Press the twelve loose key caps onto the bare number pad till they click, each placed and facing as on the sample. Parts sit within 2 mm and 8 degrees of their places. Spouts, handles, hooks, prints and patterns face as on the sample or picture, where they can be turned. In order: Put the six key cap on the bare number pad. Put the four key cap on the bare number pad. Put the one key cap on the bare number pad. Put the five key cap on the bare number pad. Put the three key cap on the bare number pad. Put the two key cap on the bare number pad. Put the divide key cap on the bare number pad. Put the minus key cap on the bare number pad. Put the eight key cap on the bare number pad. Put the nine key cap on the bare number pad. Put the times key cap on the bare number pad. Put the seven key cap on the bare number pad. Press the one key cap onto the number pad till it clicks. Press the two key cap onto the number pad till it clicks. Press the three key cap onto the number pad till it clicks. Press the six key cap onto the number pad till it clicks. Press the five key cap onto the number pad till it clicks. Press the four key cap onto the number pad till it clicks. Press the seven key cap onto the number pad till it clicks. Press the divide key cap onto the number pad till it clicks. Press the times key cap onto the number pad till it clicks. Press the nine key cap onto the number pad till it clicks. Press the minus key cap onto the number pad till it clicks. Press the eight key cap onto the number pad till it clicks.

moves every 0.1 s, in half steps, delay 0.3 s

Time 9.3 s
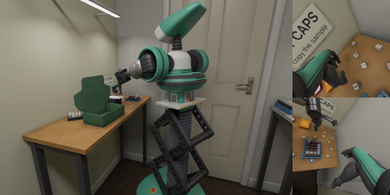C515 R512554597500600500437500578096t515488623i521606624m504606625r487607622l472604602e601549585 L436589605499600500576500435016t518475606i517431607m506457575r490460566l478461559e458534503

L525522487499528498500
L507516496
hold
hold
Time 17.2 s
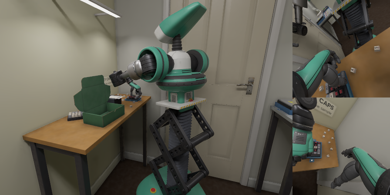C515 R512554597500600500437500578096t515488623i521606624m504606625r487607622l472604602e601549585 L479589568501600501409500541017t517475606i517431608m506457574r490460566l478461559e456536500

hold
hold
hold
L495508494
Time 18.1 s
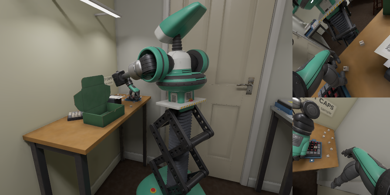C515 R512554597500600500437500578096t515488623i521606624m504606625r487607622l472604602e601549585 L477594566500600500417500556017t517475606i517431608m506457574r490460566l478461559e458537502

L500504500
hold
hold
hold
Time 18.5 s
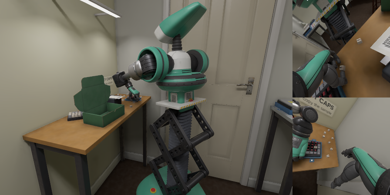C515 R512554597500600500437500578096t515488623i521606624m504606625r487607622l472604602e601549585 L476598566500600500418500557017t517475606i517431608m506457574r490460566l478461559e459538502

Lt500498500i500502499
L500500500500498500500t500496499i501505498m500500498r500500498l501499498
Lt501495500i501505500m500499500r500500501l501500501
Lt500496500i500504500m500500501r500500501
Li500504501
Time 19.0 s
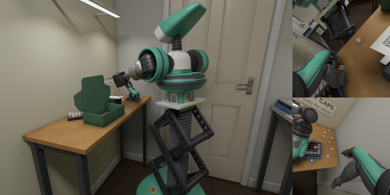C515 R512554597500600500437500578096t515488623i521606624m504606625r487607622l472604602e601549585 L476598566500600500418500557016t517475606i517431608m506457574r490460566l478461559e459538502

Li500505500
Lt500498500
Lt500497500i500505500
Lt500497500i500505500
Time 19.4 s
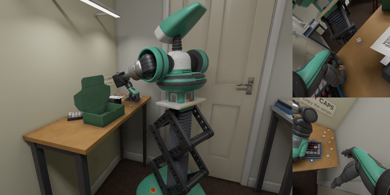C515 R512554597500600500437500578096t515488623i521606624m504606625r487607622l472604602e601549585 L476598566500600500417500556008t517470606i518437608m506457574r490460566l479461560e459538502

Lt500499500i500501500
Lt500499499i500502498m500500499r500500499l500500499
Lt501496498i501504497m500500497r500500497l500500498
Lt501495497i501506496l501500497
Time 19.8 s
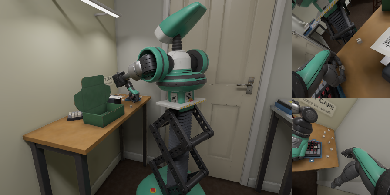C515 R512554597500600500437500578096t515488623i521606624m504606625r487607622l472604602e601549585 L476598566500600500417500556004t517468607i518441609m506457575r490460566l479461560e459538502

Li501505497m500500497r500500497
Lt500494497i501507497m500500497r500500497l501500497
L500496500m500500497r500500497e497492500
L500484500500498500500m500500497r500500497l500500498
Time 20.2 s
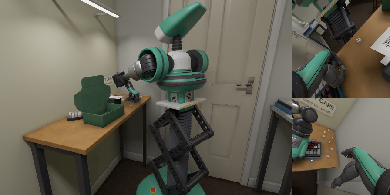C515 R512554597500600500437500578096t515488623i521606624m504606625r487607622l472604602e601549585 L476598566500600500417500556004t518467606i518441608m507457572r490460564l479461558e459538502

L500470500500492500500m500500497r500500497l500500498
L500460500500470500500
L498452504500444500500m500500497r500499497l500499498
L495448509500426500500
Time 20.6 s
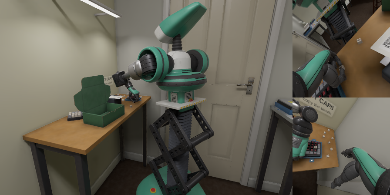C515 R512554597500600500437500578096t515488623i521606624m504606625r487607622l472604602e601549585 L476596566500600500417500555003t518467606i518441608m507457568r490460561l479461555e458536502

L491446515502416499500e455494442
L486452524502412499500m500499498r500499498l500499499
L484458534502412499500
L482474544499412498500
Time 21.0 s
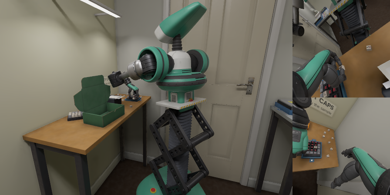C515 R512554597500600500437500578096t515488623i521606624m504606625r487607622l472604602e601549585 L476587567499600500402499519003t518467606i518441608m507457565r490459558l479460553e450536492

L477486550500412497500m500499499r499499499l500499499
L475500552502412499500e487498477
L475510552501412502500e489496480
L480522542500418500500e493500485
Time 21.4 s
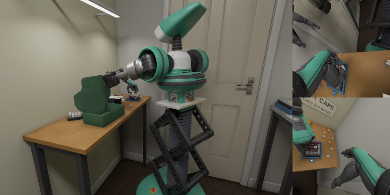C515 R512554597500600500437500578096t515488623i521606624m504606625r487607622l472604602e601549585 L473580575500600499409500459004t518467606i518441608m507456563r490458556l478459552e446535485

L487528531502428499500
L493530516503446500500
L496524508501462502500
L498516501500478500500
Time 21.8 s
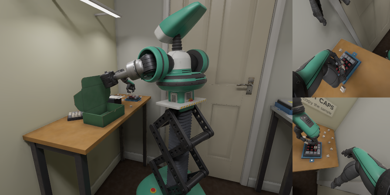C515 R512554597500600500437500578096t515488623i521606624m504606625r487607622l472604602e601549585 L468583584500600499447500415004t518467606i518441608m507455563r490458556l478458551e444535482

hold
hold
hold
L507502496
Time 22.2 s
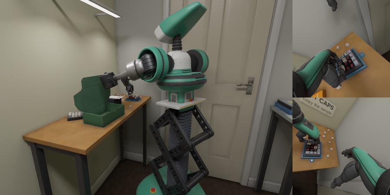C515 R512554597500600500437500578096t515488623i521606624m504606625r487607622l472604602e601549585 L467587586501600500468500405004t518467606i518441608m507455563r490458556l478458551e444537480

L513506494t499495498r500499500
L518508493
L513508494
L507512496498498501500
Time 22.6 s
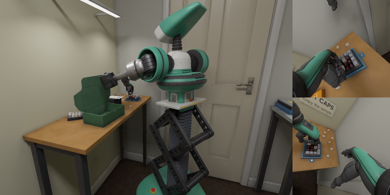C515 R512554597500600500437500578096t515488623i521606624m504606625r487607622l472604602e601549585 L469587585500600500468500405004t518467606i518441608m507455563r490458556l478458551e444537480

L503516497
L502514499500500500500
L500512500
L500508500
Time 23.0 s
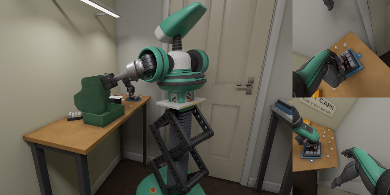C515 R512554597500600500437500578096t515488623i521606624m504606625r487607622l472604602e601549585 L470590584500600500469500405004t518467607i518441608m507455563r490457556l478458551e444538480

Lt499496498i501506497
Lt500499499i501502499
Lt500501500i500499500
Lt500502500
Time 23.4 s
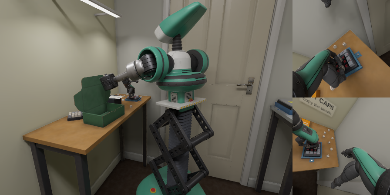C515 R512554597500600500437500578096t515488623i521606624m504606625r487607622l472604602e601549585 L470592584500600500469500405004t518467607i518441608m507455563r490457556l478458551e445539480

Lt500503501i499497500
Lt500504500i499495500m500501502r500501501l500501501
Lt500501500m500501505r500501502
Lm500502507r500502506l501502505
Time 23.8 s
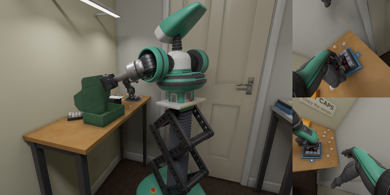C515 R512554597500600500437500578096t515488623i521606624m504606625r487607622l472604602e601549585 L470592584500600500469500405007t518469607i518440608m507455563r490457556l478458551e445539480

L500500500m500501507r500501504l501501504
Lm500500506l501502504
Lr500502503l500500504
Lm500500503r500502503
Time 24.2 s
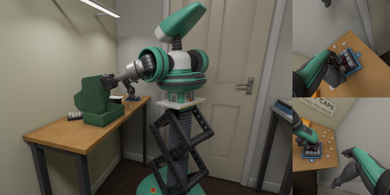C515 R512554597500600500437500578096t515488623i521606624m504606625r487607622l472604602e601549585 L470592584500600500469500405009t518470607i517436608m507457570r490459561l478460555e445539480

Lr500501503
Lr500500502l501500501
Re492512494 Ll501500501
Re478534479 Lr500499501
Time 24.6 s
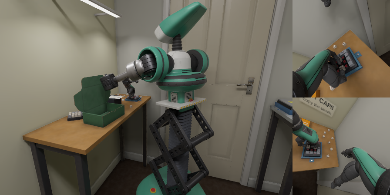C515 R512554597500600500437500578096t515488623i521606624m504606625r487607622l472604602e601549585 L470592584500600500469500405009t518470607i517435608m507457574r490461564l478461559e445539480

Re465550467 Lr500499501
Re458554462
Re456552459
Re457544460
hold
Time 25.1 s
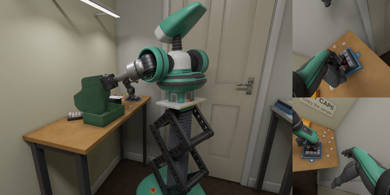C515 R512554597500600500437500578096t515488623i521606624m504606625r487607622l472604602e595557579 L470592584500600500469500405009t518470607i517435608m507457574r490460565l479461560e445539480

R502500499
hold
hold
hold
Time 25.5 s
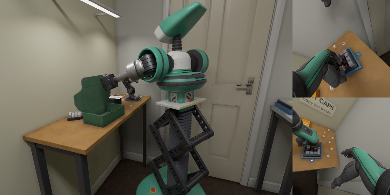C515 R512554597500600500437500578096t515488623i521606624m504606625r487607622l472604602e590563574 L470592584500600500469500405009t518470607i517435608m507457574r490460566l479461560e445539480

hold
Ri499500500m500496500
Ri497500500m500476497r500484501l500495502
Ri496500500m501449480r500456492l502471507
Ri495500500m502444456r502437465l506442492
Rm502464456r503451448l507441464
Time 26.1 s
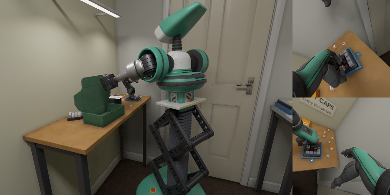C515 R512554597500600500437500578096t515488623i521606624m504604625r487606622l472604602e590562574 L470592584500600500469500405009t518470607i517435608m507457574r490460566l479461560e445539480

Rm501487472r502477456l505465455
Rm501497491r501496479l501492465
Rm500499495r500500495l500500488
Rr500500498l501500498
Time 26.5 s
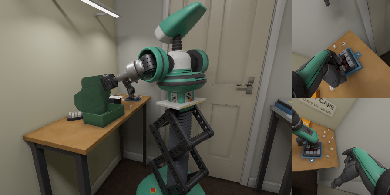C515 R512554597500600500437500578072t515488623i515605624m506545582r490540581l479540584e590562574 L470592584500600500469500405009t518470607i517435608m507457574r490460566l479461560e445539480

R498500501t500503501i500492502r500501496l501500497 L500496500t500503499i500498499
R493500504t500508502i500486502 L500482497t499505500i499495499
R484500508t500511501i500484497 L500468490
R470498517500502500500t500511501i500488494 L497460458i500497500
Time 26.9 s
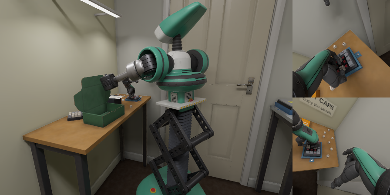C515 R512554597500600500437500578071t515488623i515605624m506544575r490540569l479538563e590562574 L470592584500600500469500405009t518470607i517435608m507457574r490460566l479461560e445539480

R456498526t500509498i500490487 L495462419t500501500
R446498532500504500500t500509493i501489485 L490474384e464476393
R440498537t500511487i501489489 L490488365
R438500538501504502500t500511484i501490495 L491498357
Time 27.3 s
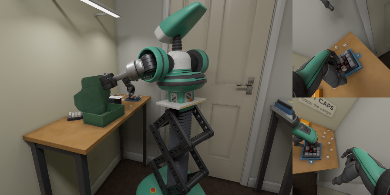C515 R508554600500600500438500579050t515500625i515586621m506544575r490540566l479539559e585561576 L470585579500600500469500405016t517475607i517431608m507457574r490460566l479461560e441536472

R438500538501504502500t501511488i501493499 L491500357
R438500538501504502500t501512493 L490502356
R438500538501504502500t500503500i501497499 L491502357
R438506538501504502500t500508498i501490496m500500497r500500498l500500498 L492500367
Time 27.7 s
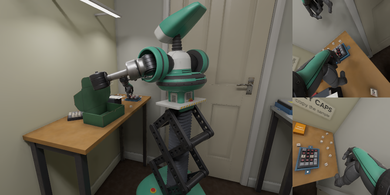C515 R496554607501600500440501580029t516514611i516573608m506544575r490540566l479539559e576556577 L468583553500600501469501405016t517475607i517431608m507457574r490460566l479461560e437531446

R438512538501504502500t500501499i500499500m500500499r500500501l500500501 L493500381498502501500
R442522537501504502500t501502499r500500501l500500501e469468507 L495500409
R444532536501504502500t501501500i499505502m500500502r500500501l500500501e476466509 L498502437
R450542533501504502500m500500501e483468511 L497500468
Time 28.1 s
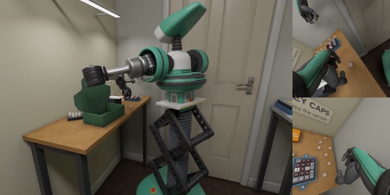C515 R483555615501600500442501581016t516523607i518565606m506543573r490540565l479539559e566551578 L466583526500600501469501405016t517475607i517431608m507457574r490460566l479461560e443518419

R456550528e483480504
R463558525501504502500e483492496 L499500498499500498500
R470564520500504503500 L500500500
R476568515500504503500
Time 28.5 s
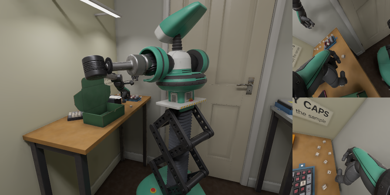C515 R472561621501600500444500583016t517525606i517569608m506543574r490540566l479539560e561544579 L466583515499600501468500405016t517475607i517431608m507457574r490460566l479461560e447512412

R483572511501504502500
R488574507500504500500
R489572506500504500500
R493568504501504502500
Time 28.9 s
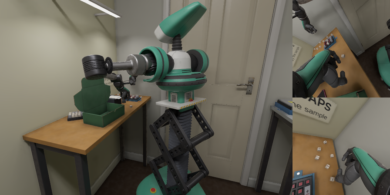C515 R466574626500600500446500584016t517525606i517569608m506543574r490540566l479539560e558545576 L466583515500600500468500405016t517475607i517431608m507457574r490460566l479461560e447512412

R496560501501504502500
R500546500
R498530501
R500516500
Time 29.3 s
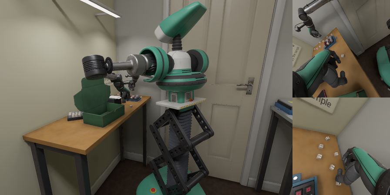C515 R464588626500600500448500585016t517525606i517569608m506543574r490540566l479539560e556548573 L466583515500600500468500405016t517475607i517431608m507457574r490460566l479461560e447512412

hold
hold
hold
hold
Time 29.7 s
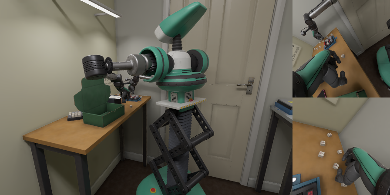C515 R464594627500600500449500586016t517525606i517569608m506543574r490540566l479539560e556549573 L466583515500600500468500405016t517475607i517431608m507457574r490460566l479461560e447512412

R499506496500502500500
R495512491i500499500
R495518491500502500500t500503499i501497499m500500499r500500499l500500499
R498516494t500502500i500498500m500501500r500501500l501500500
R502514499m500501500r500501500
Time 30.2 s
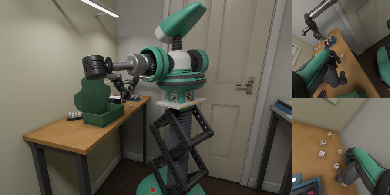C515 R464595626500600500450500586016t517525606i517569608m506543574r490540566l479539560e556549572 L466583515500600500468500405016t517475607i517431608m507457574r490460566l479461560e447512412

R501508502t500503499i500497499m500500498r500500498l500500499
R501504502t500503500i500495500m500500501r500499500l499500500
Rt500503500l500500501
Rt500503501i500496501r500500501l500500501
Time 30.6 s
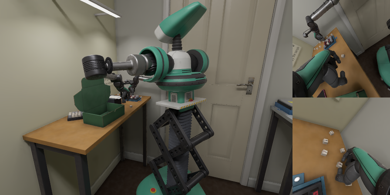C515 R464598625500600500450500587013t517527606i517567608m506544573r490541566l479539559e555550571 L466583515500600500468500405016t517475607i517431608m507457574r490460566l479461560e447512412

R500500500i500495500
Rt500502500i501495500
Rt500503500i501495500
Rt500503500i501495500
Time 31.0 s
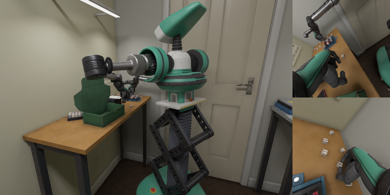C515 R464598625500600500450500587006t517531606i518562608m506544574r490540566l478539560e555550571 L466583515500600500468500405016t517475607i517431608m507457574r490460566l479461560e447512412

Rt500499499i500499499
Rt500502498i500497497m500500498r500500499l501500499
Rt501505497i501495496m500500497r500500497l501500497
hold
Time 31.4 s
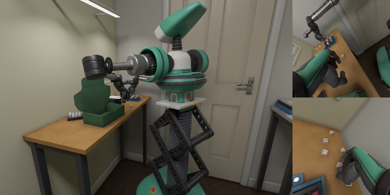C515 R464598625500600500450500587004t517532607i519558609m506544575r490540566l478539560e555550571 L466583515500600500468500405016t517475607i517431608m507457574r490460566l479461560e447512412

R500496500t500506497i501493497m500500497r500500497
R502484499500498500500m500500497r500500497l501500497
R500470497500490500500m500500497
R502460490500466500500m500500497r500500497
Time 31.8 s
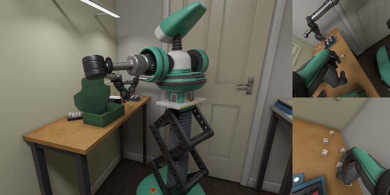C515 R464598625500600500450500587004t518533607i519559608m506544571r490540563l479539557e555550571 L466583515500600500468500405016t517475607i517431608m507457574r490460566l479461560e447512412

R503456479500440500500m500500497r500500497l500500498
R508460462500422500500e550504529
R509466448500412500500m500500497r500501498l500501498
R512478439498406501500
